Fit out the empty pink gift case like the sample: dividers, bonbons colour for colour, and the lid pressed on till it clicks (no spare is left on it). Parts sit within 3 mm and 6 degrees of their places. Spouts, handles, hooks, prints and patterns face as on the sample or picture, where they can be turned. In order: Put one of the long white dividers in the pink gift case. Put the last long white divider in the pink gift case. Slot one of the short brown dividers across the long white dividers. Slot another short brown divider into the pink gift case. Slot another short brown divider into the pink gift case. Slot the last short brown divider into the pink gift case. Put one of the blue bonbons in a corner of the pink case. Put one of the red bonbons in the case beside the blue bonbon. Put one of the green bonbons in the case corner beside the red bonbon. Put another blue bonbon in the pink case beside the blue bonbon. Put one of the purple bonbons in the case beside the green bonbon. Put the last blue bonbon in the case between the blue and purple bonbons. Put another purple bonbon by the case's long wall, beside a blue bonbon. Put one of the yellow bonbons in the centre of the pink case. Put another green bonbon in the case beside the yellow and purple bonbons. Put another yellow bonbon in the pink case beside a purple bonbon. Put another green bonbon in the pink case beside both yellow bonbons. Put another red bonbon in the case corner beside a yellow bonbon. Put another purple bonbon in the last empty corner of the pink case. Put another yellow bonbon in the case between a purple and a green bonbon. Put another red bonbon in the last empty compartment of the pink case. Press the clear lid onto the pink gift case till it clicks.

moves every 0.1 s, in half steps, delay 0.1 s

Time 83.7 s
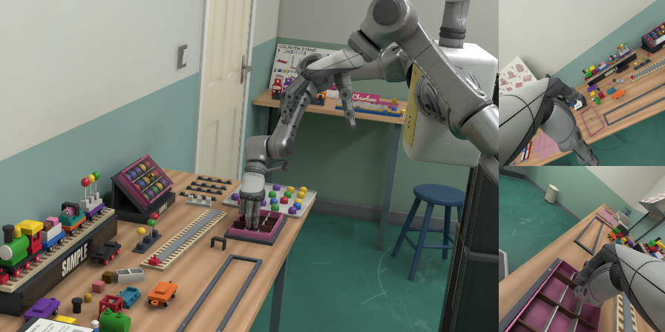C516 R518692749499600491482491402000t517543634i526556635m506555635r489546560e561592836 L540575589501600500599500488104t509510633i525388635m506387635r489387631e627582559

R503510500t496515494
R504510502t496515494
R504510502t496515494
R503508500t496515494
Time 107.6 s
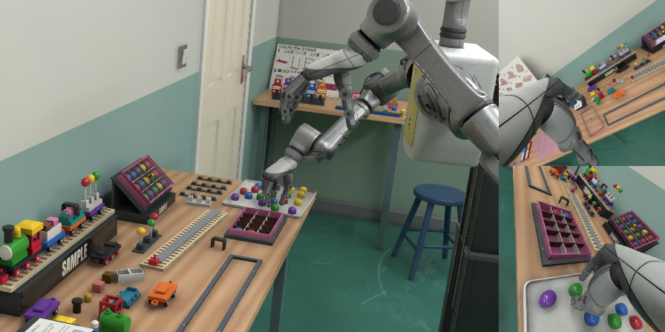C516 R536694805500600500415500447018t515527634i516576636m507547580r489543571e621603863 L540575589501600500599499488104t509510633i525388635m506387635r489387631e627582559

hold
Rt500501500i500498500
Rt501505500i500495500
Ri500494500
Rt501504500i500494500
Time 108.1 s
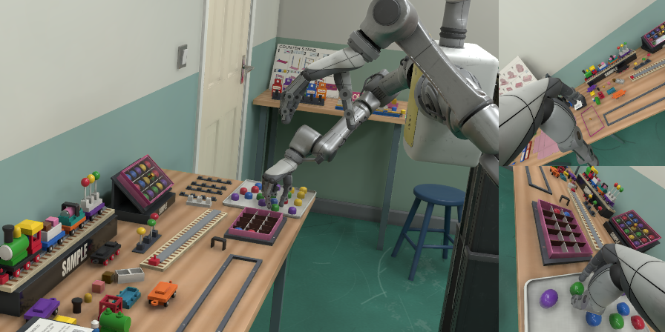C516 R536695805500600500415500447012t515530634i517572636m507547580r489543571e621604863 L540575589501600500599499488104t509510633i525388635m506387635r489387631e627582559

Rt501503500i500494500
Rt500503500i500494500
Rt500502500i500496499
Rt500507498i501493497m500500497r500501497
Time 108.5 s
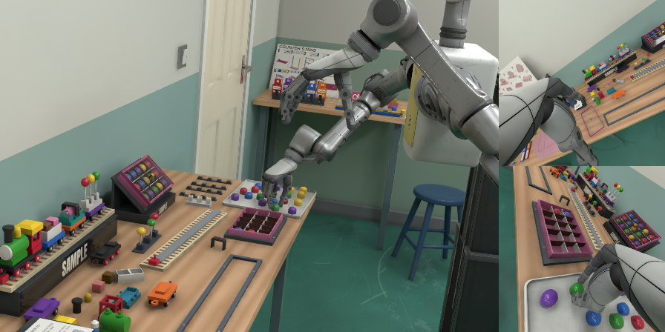C516 R536694805500600500415500447010t515531635i516567636m507547580r489543571e621603863 L540575589501600500599500488104t509510633i525388635m506387635r489387631e627582559

R501498502t500507498r500500497
R501484502t501510498i501492498m500500496r500500497
R502466499t501509498m500500497r500500497
R501448489t501509498m500500497r500500497
